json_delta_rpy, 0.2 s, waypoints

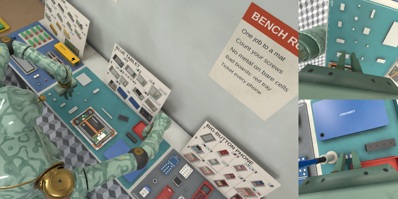R 531 -285 15, -46 0 -89, 0 100 0, 20. L 407 210 86, 0 0 -100, 100 -1 0, 17. Base. Camera 57 -499 1282, 48 27 -84, 68 -72 15

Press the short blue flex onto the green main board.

{"right": {"position": {"x": 1.3, "y": 0.7, "z": 3.4}, "grip": 0.16}, "left": {"position": {"x": 0.1, "y": 0.0, "z": -0.1}}, "base": {"forward": 0.0, "left": -0.1, "turn_left": 0.0}}
